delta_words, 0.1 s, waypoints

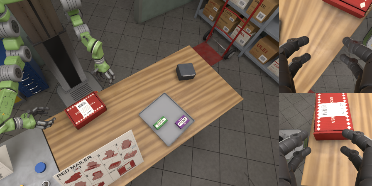R -489 982 353, 60 64 48, 63 0 -78, 60, tips 18 -38 147, 18 38 147, -18 38 147, -18 -38 146. L -180 987 612, 17 94 -29, -85 29 43, 60, tips 19 38 147, 18 -38 146, -18 -38 146, -18 37 147. Base. Camera 2009, 4 88 47, 100 -4 0

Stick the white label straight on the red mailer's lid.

R away 1 tipaway 0 open 1t500500500i500500500m500499500r500500500 L left 1 down 1 away 1 cw 1 open 1t500500500i500500500m500500500r500500500 B500501501
